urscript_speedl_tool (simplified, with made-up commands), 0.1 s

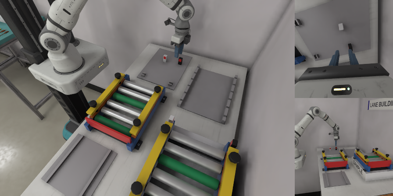R 151 547 750, -1 100 0, 60 1 80, 30. Base. Camera 1501, -2 78 63, 100 3 0

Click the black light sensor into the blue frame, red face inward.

speedl(in_tool([-0.016, 0.057, 0.069, -0.03, 0.00, -0.28]), a=5)
rq_move(186)
set_base([0.000, 0.000, 0.00])
